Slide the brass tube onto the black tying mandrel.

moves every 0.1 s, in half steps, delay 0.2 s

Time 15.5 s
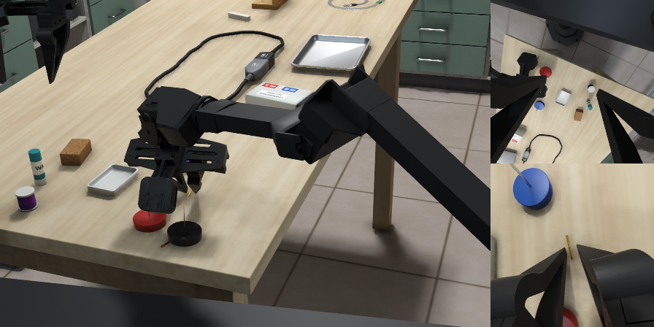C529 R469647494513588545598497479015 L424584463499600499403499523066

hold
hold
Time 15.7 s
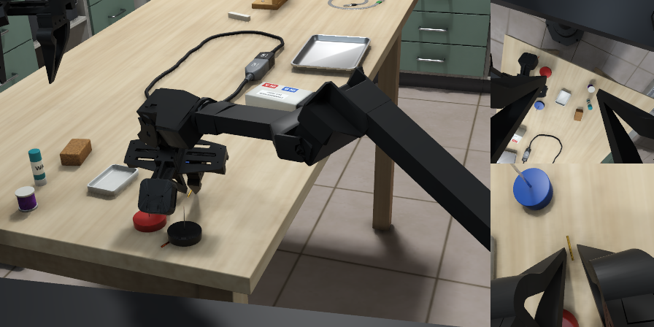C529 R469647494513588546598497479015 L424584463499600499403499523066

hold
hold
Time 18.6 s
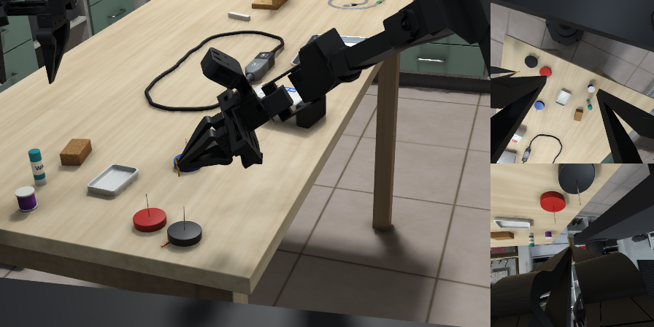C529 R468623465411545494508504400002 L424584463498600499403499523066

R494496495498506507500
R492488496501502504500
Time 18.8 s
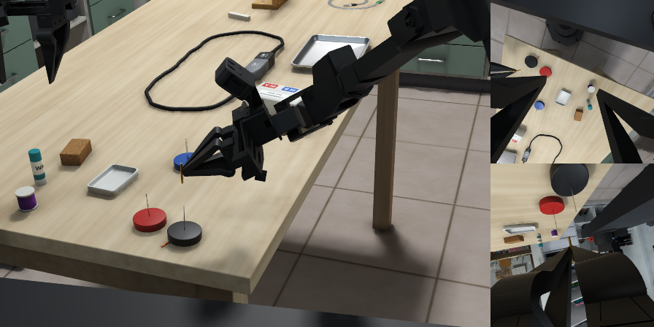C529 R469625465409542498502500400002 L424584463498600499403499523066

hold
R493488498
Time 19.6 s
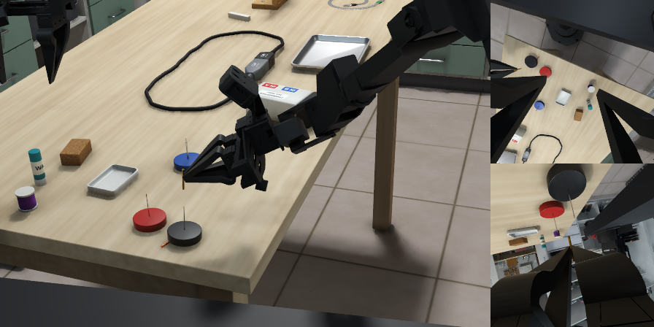C529 R469626464409541499500499400002 L424584463498600499403499523066

R492500488
R493496492
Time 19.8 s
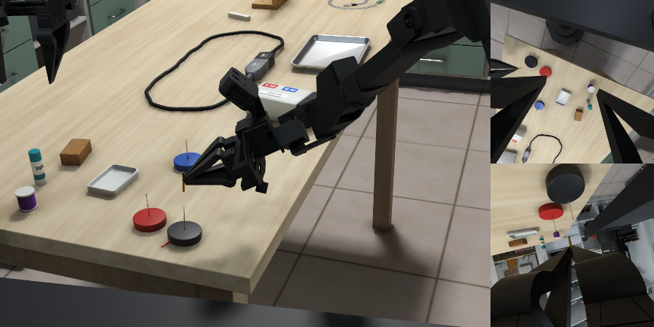C529 R469627464409542499501498400002 L424584463498600499403499523066

R494494494
R494492495503500501500
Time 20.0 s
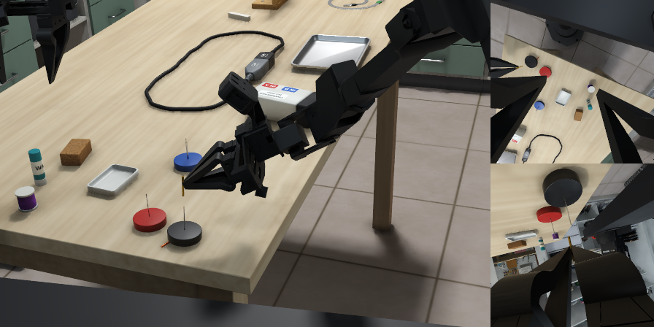C529 R468628463409541498501498400002 L424584463498600499403499523066

hold
hold
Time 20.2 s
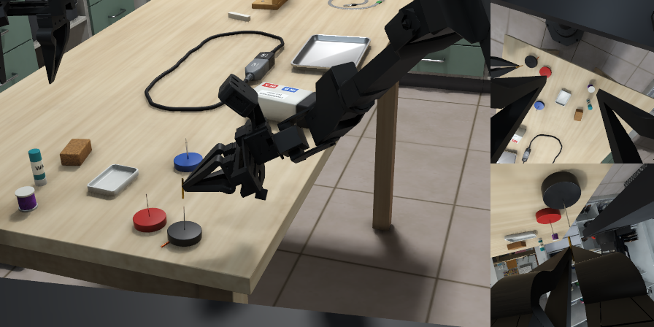C529 R468628462409541498501498400002 L424584463498600499403499523066

hold
hold
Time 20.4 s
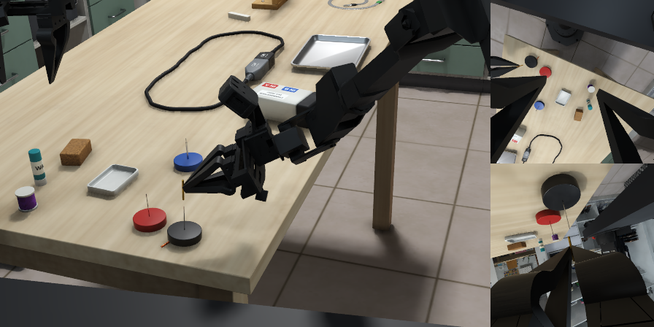C529 R468629462409542498501497400002 L424584463498600499403499523066

hold
R495486497
R494488495
R494490495
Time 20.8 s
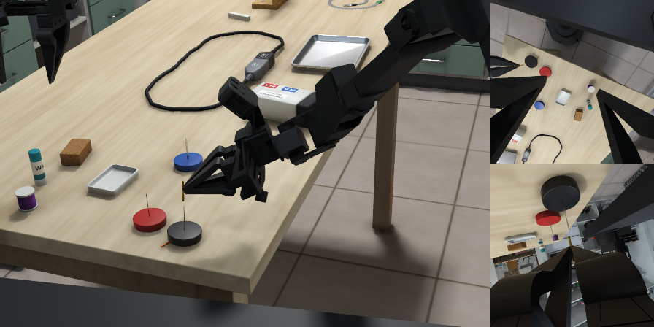C529 R469629462409542498501497400002 L424584463498600499403499523066

hold
R493488498
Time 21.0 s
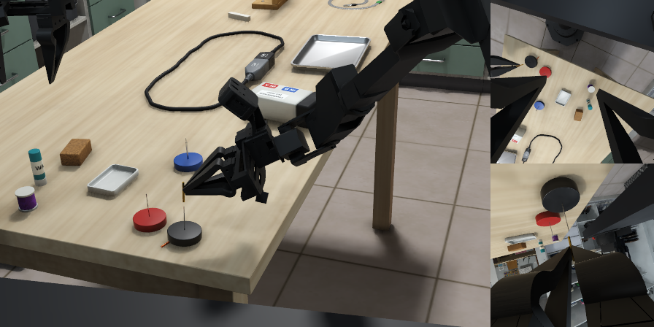C529 R469629462409542498501497400002 L424584463498600499403499523066

hold
hold
hold
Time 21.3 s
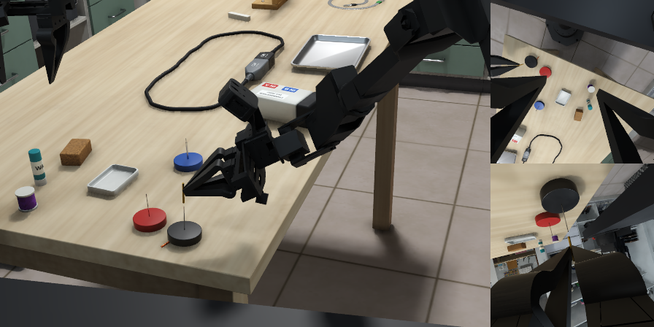C529 R469629462409542499500498400002 L424584463498600499403499523066

hold
hold
hold
R495492497
R495494497
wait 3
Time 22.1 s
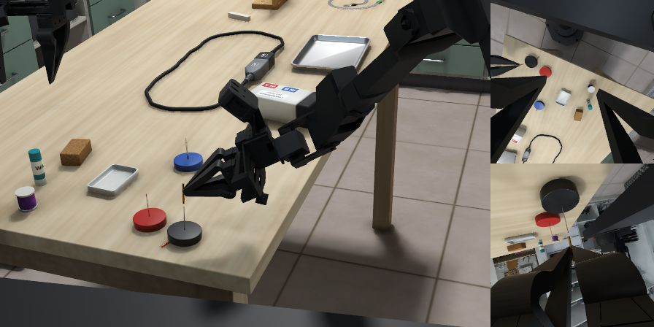C529 R469630461409542499501498400002 L424584463498600499403499523066

hold
hold
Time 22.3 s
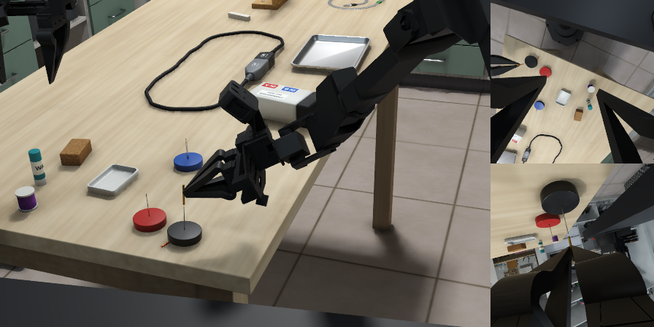C529 R469630461409542499501498400002 L424584463498600499403499523066

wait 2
R493494498
R493496498
hold
R493496498
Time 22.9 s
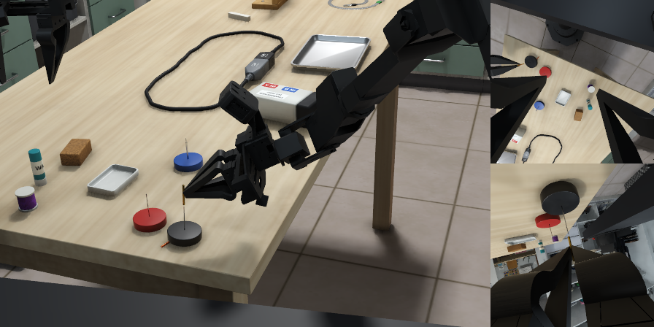C529 R469630461409542499501498400002 L424584463498600499403499523066

hold
R493496498
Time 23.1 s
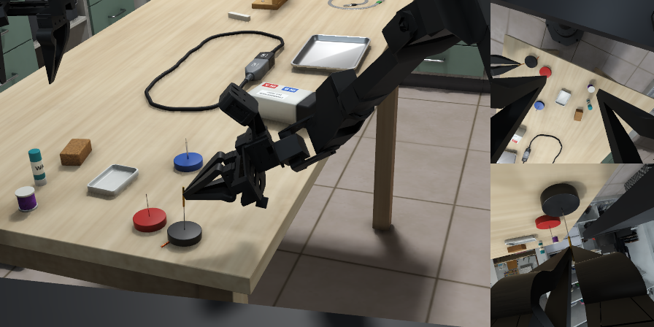C529 R468631461409542499501498400002 L424584463498600499403499523066

R493496498
R494496500
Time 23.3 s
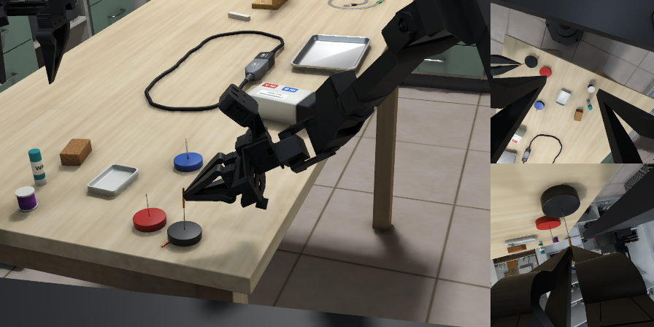C529 R468631461409542499500498400002 L424584463498600499403499523066

hold
hold
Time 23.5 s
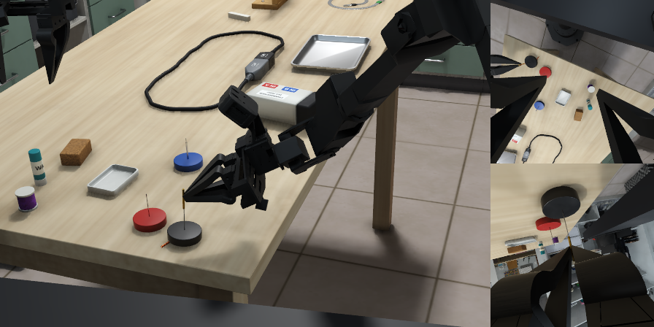C529 R468632461409542499500498400002 L424584463498600499403499523066

hold
R494488500
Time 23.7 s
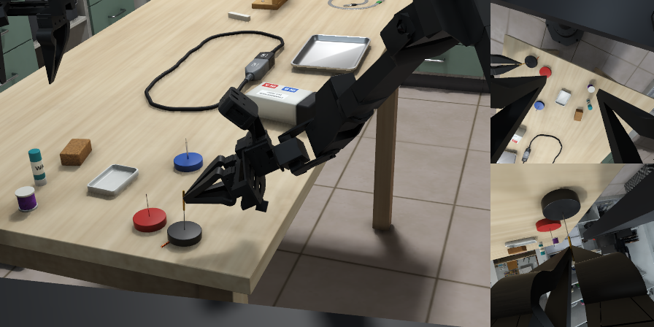C529 R468632461409542499500497400002 L424584463498600499403499523066

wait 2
R494492500
R494496500
R492506500
R491514499
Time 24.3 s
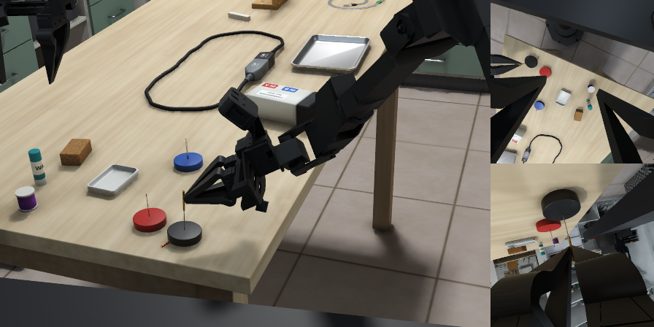C529 R468632461409542499500498400002 L424584463498600499403499523066

R491520499
R492522500
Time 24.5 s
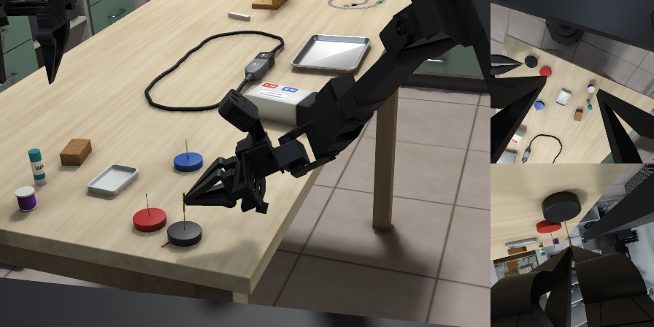C529 R468634461409542499501498400002 L424584463498600499403499523066

R492520500
R492516500
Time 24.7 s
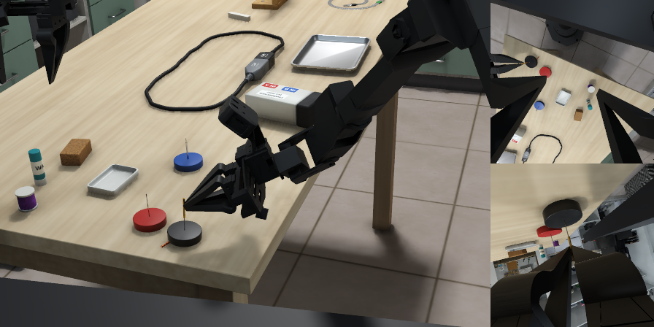C529 R468636461409542499501498400002 L424584463498600499403499523066

R490506501
R490498503
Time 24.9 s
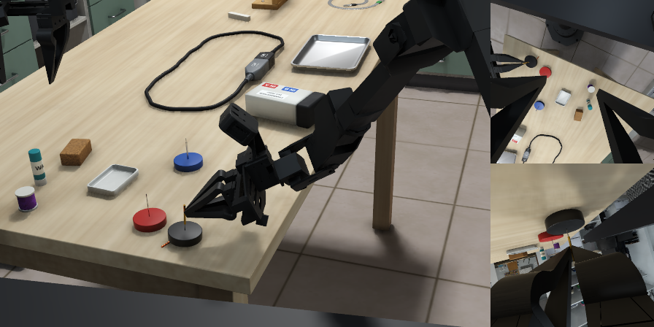C529 R468639461409542498500497400002 L424584463498600499403499523066

hold
R490494501
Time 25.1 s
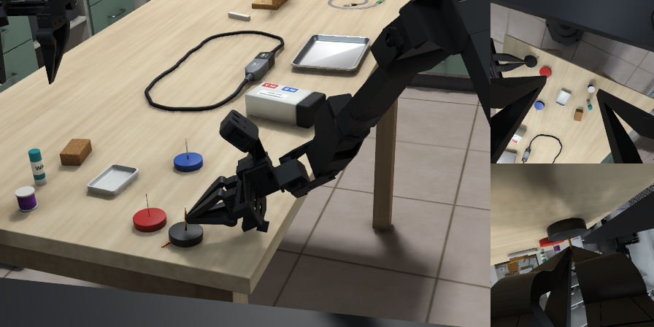C529 R468640461409542499500497400002 L424584463498600499403499523066

hold
hold
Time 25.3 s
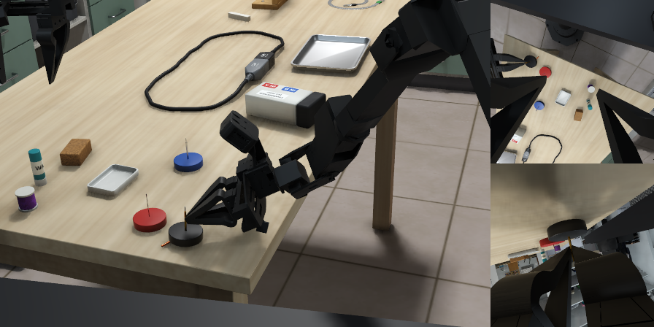C529 R468640461409541499500497400002 L424584463498600499403499523066

hold
hold
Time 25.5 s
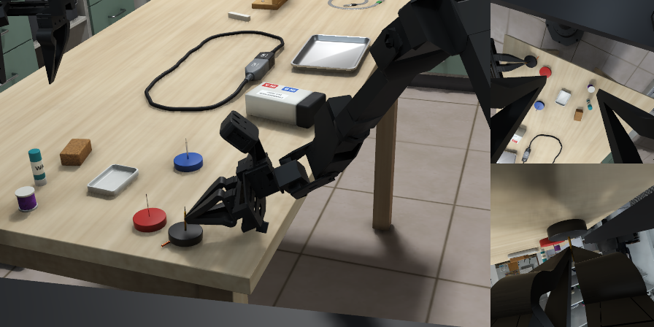C529 R468640461409541499500497400002 L424584463498600499403499523066

hold
R492494500503498501524
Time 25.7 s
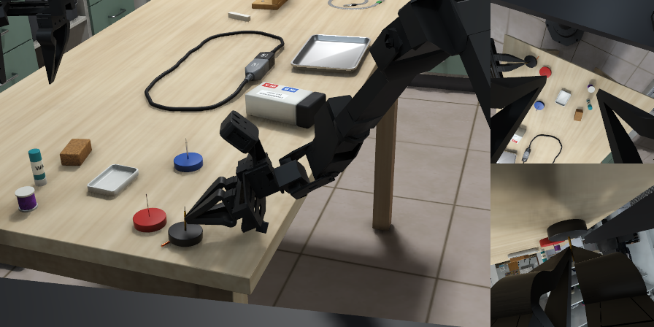C529 R468640461409541499500497400002 L424584463498600499403499523066

hold
hold
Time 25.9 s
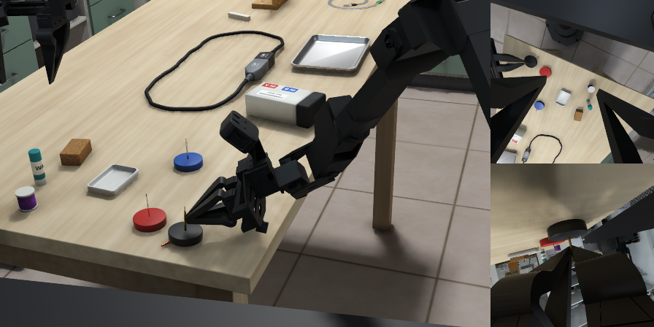C529 R468640461409541499500497400002 L424584463498600499403499523066

hold
R495478504
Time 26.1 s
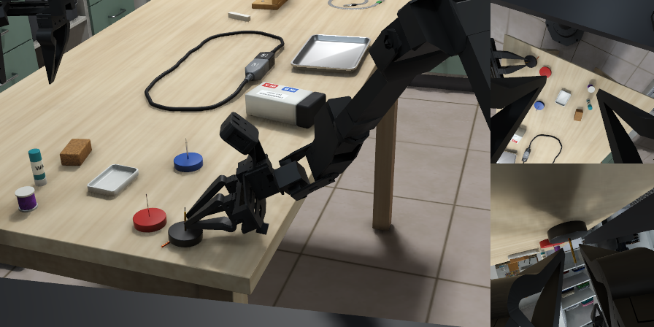C529 R468641461409542498500497400026 L424584463498600499403499523066

R503468503
R520446504
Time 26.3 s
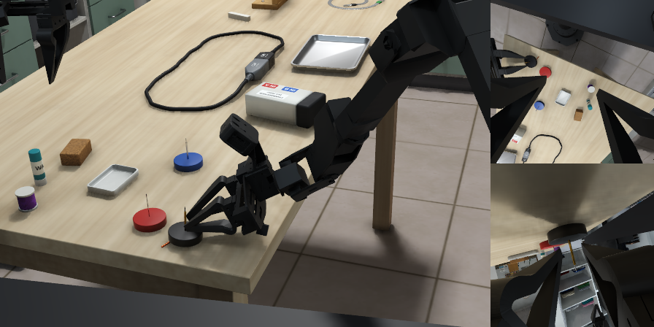C529 R468641461409542498500497400026 L424584463498600499403499523066

R544418507
R567384513
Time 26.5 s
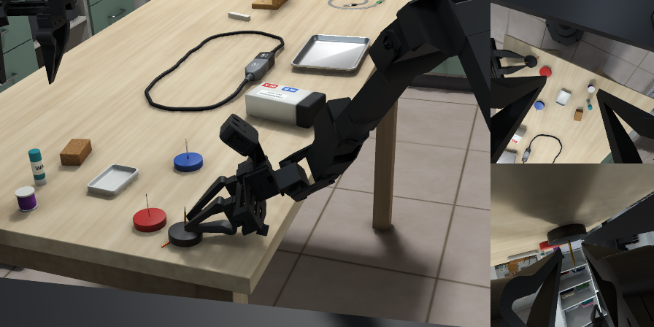C529 R468642460409542498501496400026 L424584463498600499403499523066

R581364517
R575366512
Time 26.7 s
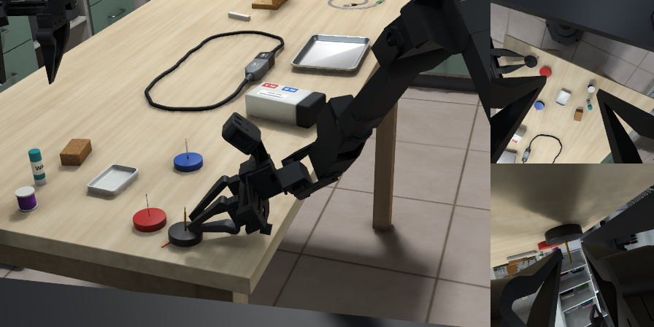C529 R471638459410542497502496400026 L424584463498600499403499523066

R559384507
R536412501
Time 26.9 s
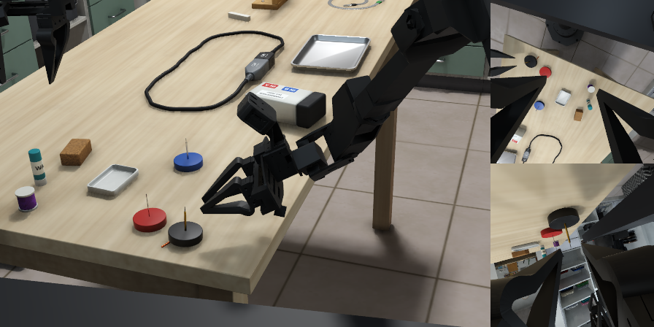C529 R478629461409542497501496400026 L424584463498600499403499523066

R519440500
hold
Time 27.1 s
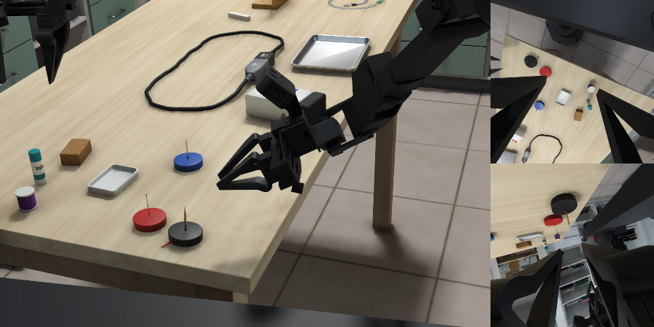C529 R483622461409542498500496400026 L424584463498600499403499523066

hold
R501468504
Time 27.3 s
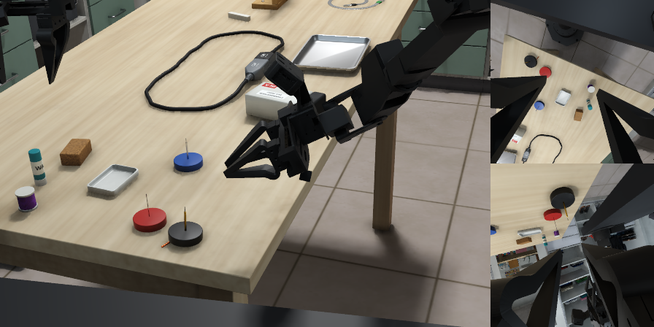C529 R484620461409542497501496400026 L424584463498600499403499523066

hold
hold
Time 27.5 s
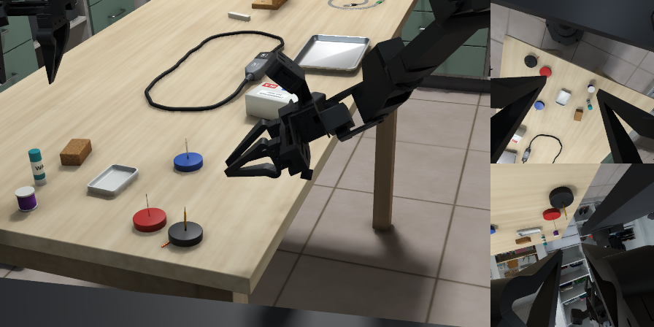C529 R484620460409542497501496400026 L424584463498600499403499523066

hold
hold
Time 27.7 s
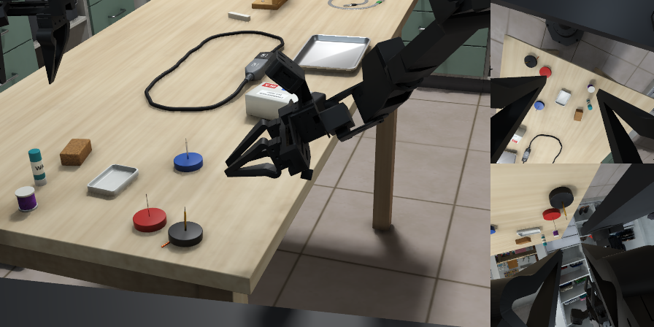C529 R484620460409542497501496400026 L424584463498600499403499523066

hold
hold
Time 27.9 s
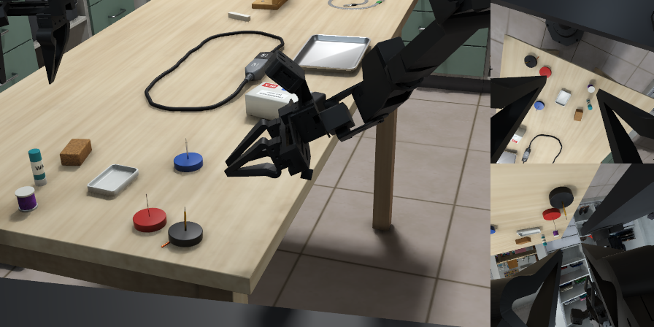C529 R484620460409542497501496400026 L424584463498600499403499523066

hold
hold
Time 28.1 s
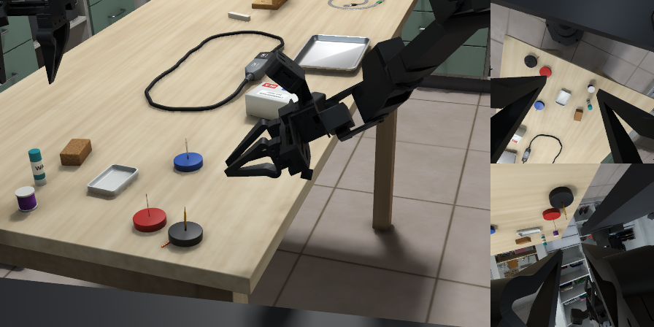C529 R484620460409542497501496400026 L424584463498600499403499523066

done
